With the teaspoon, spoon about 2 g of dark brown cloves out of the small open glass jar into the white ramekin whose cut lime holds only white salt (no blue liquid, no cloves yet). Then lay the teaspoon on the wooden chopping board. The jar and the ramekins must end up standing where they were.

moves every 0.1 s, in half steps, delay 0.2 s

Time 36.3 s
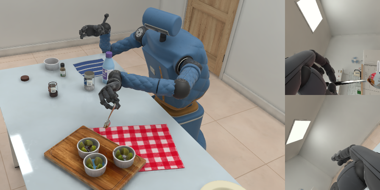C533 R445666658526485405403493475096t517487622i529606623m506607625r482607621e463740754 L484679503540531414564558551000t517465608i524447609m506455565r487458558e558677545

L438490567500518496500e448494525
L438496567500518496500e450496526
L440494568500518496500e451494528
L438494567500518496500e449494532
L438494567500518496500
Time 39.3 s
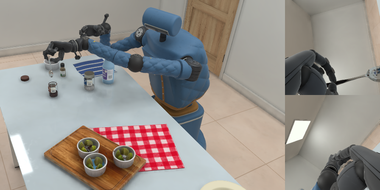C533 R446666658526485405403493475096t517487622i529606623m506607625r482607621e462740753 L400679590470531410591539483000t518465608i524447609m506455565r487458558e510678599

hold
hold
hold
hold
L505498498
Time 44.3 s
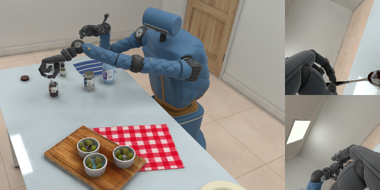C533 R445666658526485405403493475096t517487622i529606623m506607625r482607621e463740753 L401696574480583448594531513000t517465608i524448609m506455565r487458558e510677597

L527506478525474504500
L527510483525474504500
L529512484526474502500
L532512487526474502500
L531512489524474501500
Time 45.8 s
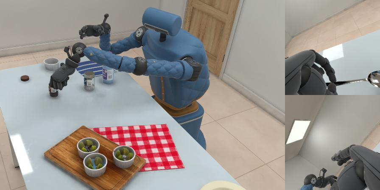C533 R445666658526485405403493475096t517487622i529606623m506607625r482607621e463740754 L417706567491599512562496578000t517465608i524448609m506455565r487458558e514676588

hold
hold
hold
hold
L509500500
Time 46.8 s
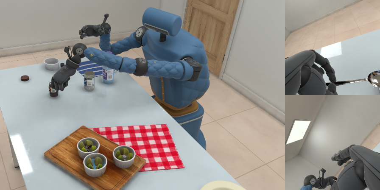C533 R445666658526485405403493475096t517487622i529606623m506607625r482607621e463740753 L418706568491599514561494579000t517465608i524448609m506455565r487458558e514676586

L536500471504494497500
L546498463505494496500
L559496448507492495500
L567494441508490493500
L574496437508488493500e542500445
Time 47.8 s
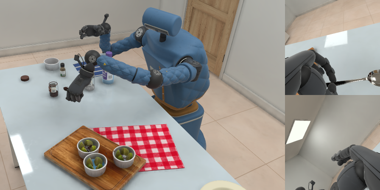C533 R445666658526485405403493475096t517487622i529606623m506607625r482607621e463740754 L444705544496597522547482586000t517465608i524448609m506455565r487458558e535679558

L571498438501490498500
L571498438501488498500e550502470
L569498437500488500500e551502472
L569498437500490500500e549506476
L568500439500490500500e545506479
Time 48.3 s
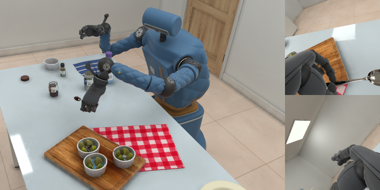C533 R446666658526485405403493475096t517487622i529606623m506607625r482607621e462740754 L463705526495597523537481591000t517465608i524448609m506455565r487458558e551680548

L568498439500488500500
L568498439500488500500
L568498439500490500500
L568500439500490500500
L568498439500488500500
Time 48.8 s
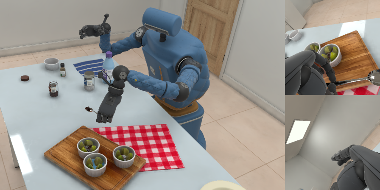C533 R446666658526485405403493475096t517487622i529606623m506607625r482607621e462740754 L481705509492597522528481594000t517465608i524448609m506455565r487458558e564682542

L568498439500488500500
L568498439500488500500
L567500441500488500500e527496496
L567500441498488499500
L567498441496490498500
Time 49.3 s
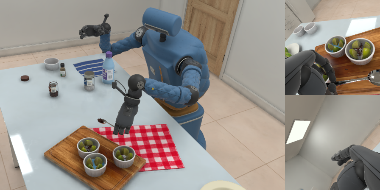C533 R445666658526485405403493475096t517487622i529606623m506607625r482607621e462740754 L499705492490597521517481597000t517465608i524448609m506455565r487458558e575683540

L567498441497490496500
L567500442496490495500
L565502441492490494500
L565502441492490494500
L561502444492492494500
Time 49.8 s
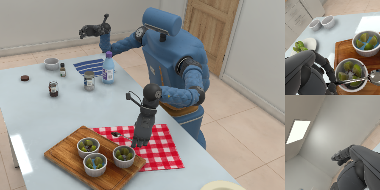C533 R445666658526485405403493475096t517487622i529606623m506607625r482607621e463740754 L516706476491598517507483598000t517465608i524448609m506455565r487458558e580682539

L553502451492492494500
L544500460492492494500
L532500474
L521500486496498498500
L511498492
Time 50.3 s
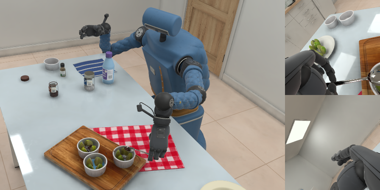C533 R445666658526485405403493475096t517487622i529606623m506607625r482607621e463740754 L530707462496599510499490599000t517465608i524448609m506455565r487458558e579681539

hold
L502498501
hold
hold
hold
L501498503
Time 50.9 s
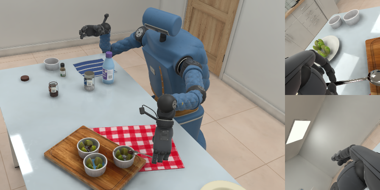C533 R445666658526485405403493475096t517487622i529606623m506607625r482607621e463740754 L532707460496600509498491600000t517465608i524448609m506455565r487458558e579681539

L499498502
L499498502
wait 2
L502496501497500496500
L499492502495502493500
L495484502489504487500e491492504
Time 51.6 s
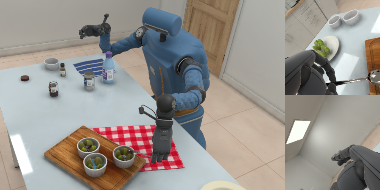C533 R445666658526485405403493475096t517487622i529606623m506607625r482607621e463740754 L531707460497600509498491600000t517465608i524448609m506455565r487458558e579681539

L492478503482504482500e490486502
L488474505481506476500e484494505
L486474506480508474500e480494503
L482474509478508473500e480494503
L482474509476506472500
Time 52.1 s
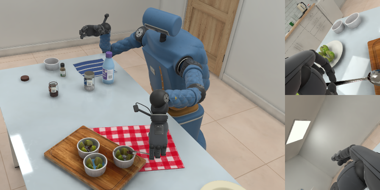C533 R445666658526485405403493475096t517487622i529606623m506607625r482607621e463740754 L529702460513599495502505600000t517465608i524448609m506455565r487458558e577679540

L478474511476506474500
L480476512476508474500
L478476516476508474500
L477476517475506475500
L477476517475508475500
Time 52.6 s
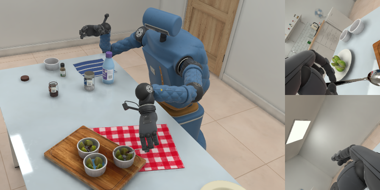C533 R446666658526485405403493475096t517487622i529606623m506607625r482607621e462740753 L525695462537588471513526596000t517465608i524448609m506455565r487458558e575679540

L479480518475508475500
L478482520475506475500
L475482521473506474500
L474484523473508474500
L476488524474508477500e487496502
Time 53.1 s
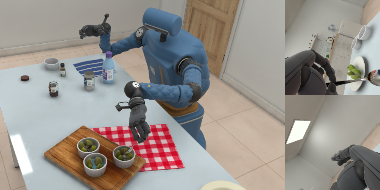C533 R446666658526485405403493475096t517487622i529606623m506607625r482607621e462740753 L519689466552567448527544585000t517465608i524448609m506455565r487458558e573679541

L479490523477506479500e489498503
L483490520481506481500e486502501
L489496512485504485500
L494496508490502493500
hold
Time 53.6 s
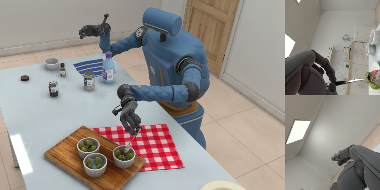C533 R446666658526485405403493475096t517487622i529606623m506607625r482607621e462740754 L513685471560542432543555572000t517465608i524448609m506455565r487458558e572679541

L501498503498500499500
hold
hold
hold
hold
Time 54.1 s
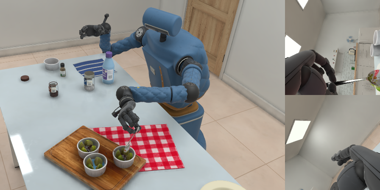C533 R446666658526485405403493475096t517487622i529606623m506607625r482607621e462740754 L512685472560539430545556570000t517465608i524448609m506455565r487458558e571680541

hold
L496494507501504498500
L488488519499508497500
L476484533498512499500
L465482545497516496500
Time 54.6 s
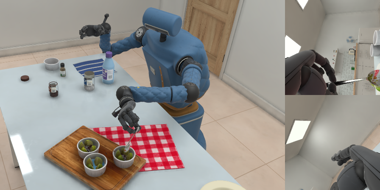C533 R446666658526485405403493475096t517487622i529606623m506607625r482607621e462740754 L511685473559538429546556569000t517465608i524448609m506455565r487458558e572679541

L452482556497518496500
L445486566497520496500e474490507
L440490570498520495500e466488509
L439492569500518496500e462488512
L440490568500516496500e457490513
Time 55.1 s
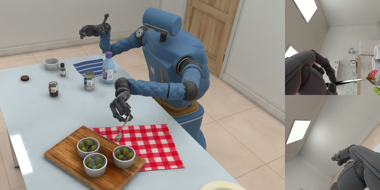C533 R446666658526485405403493475096t517487622i529606623m506607625r482607621e463740753 L498681487548534419559556559000t517465608i524448609m506455565r487458558e568677542

L440486568499516497500e453490516
L439488569500516496500e452490518
L439488569500516496500e451492520
L440490568498516495500e450494521
L437492568500516496500e451494524
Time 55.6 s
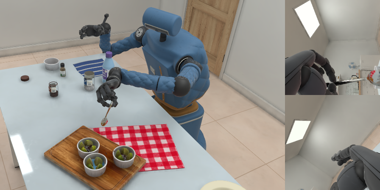C533 R446666658526485405403493475096t517487622i529606623m506607625r482607621e462740753 L481678506536532413570553548000t517465608i524448609m506455565r487458558e557674546

L437494568500516496500e449492528
L439492569499518497500e451492528
L440492568499518497500e447496531
L440494568500516496500e446498535
L439496569501516494500e449498536
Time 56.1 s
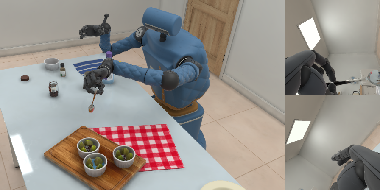C533 R445666658526485405403493475096t517487622i529606623m506607625r482607621e463740754 L463677525523530408578550536000t517465608i524448609m506455565r487458558e544671554

L439496569500518496500e448500538
L439496569500518496500e453502538
L437498568500516496500e449502545
L437496568500516496500e450502548
L437498568500518496500e454504548
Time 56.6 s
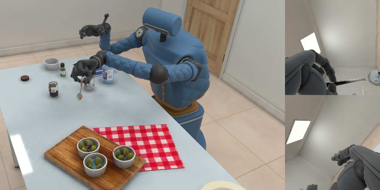C533 R446666658526485405403493475096t517487622i529606623m506607625r482607621e463740753 L445676544510530405586546524000t517465608i524448609m506455565r487458558e531670564

L438498567500516496500e455508551
L439498569500516496500e455508555
L439498569502518496500e456508558
L437498568502518496500e461506561
L437496568501516494500e459514569
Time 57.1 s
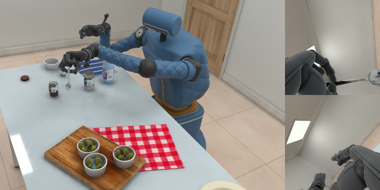C533 R446666658526485405403493475096t517487622i529606623m506607625r482607621e463740753 L427676563497530405590542511000t517465608i524448609m506455565r487458558e520671579

L439496569501516494500e460526572
L440498566500518496500
L444500559500520496500
L455506546501520494500
L466510534501520494500
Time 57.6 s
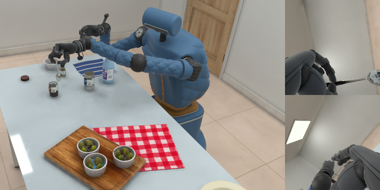C533 R445666658526485405403493475096t517487622i529606623m506607625r482607621e463740753 L409676582484531406593537497000t517465608i524448609m506455565r487458558e511674598

L480508521500516496500
L492506511501510498500
L498504504
L503500499500502500500
hold
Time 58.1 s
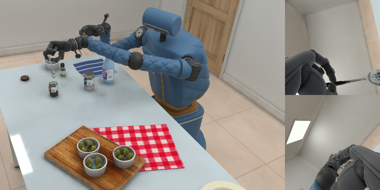C533 R445666658526485405403493475096t517487622i529606623m506607625r482607621e463740753 L401679590474533409593532485000t517465608i524448609m506455565r487458558e509676602

hold
hold
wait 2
L506496497
hold
hold
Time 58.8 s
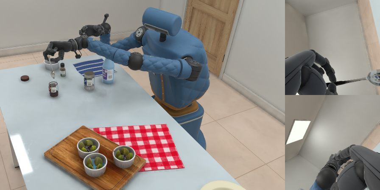C533 R445666658526485405403493475096t517487622i529606623m506607625r482607621e463740753 L401679590473533409593532484000t517465608i524448609m506455565r487458558e509676601

hold
L504506500
L504516500
L504528497497500501500
L504534497497502501500
L503538499497502501500
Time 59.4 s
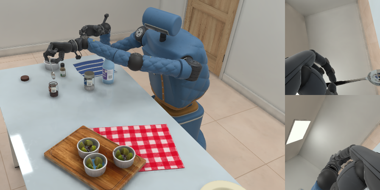C533 R445666658526485405403493475096t517487622i529606623m506607625r482607621e463740753 L401682590473533409593532484000t517465608i524448609m506455565r487458558e509678600

L502538496i500502499
L502536496
L503534495
L501532494
L502532492501500498500
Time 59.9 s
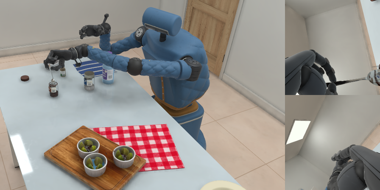C533 R445666658526485405403493475096t517487622i529606623m506607625r482607621e463740753 L400692589472531409593533483000t517465608i524448609m506455565r487458558e509684598

L502530492
L502530492503500499500
L501522494508502497500
L501514494514502496500
L501508494518500491500
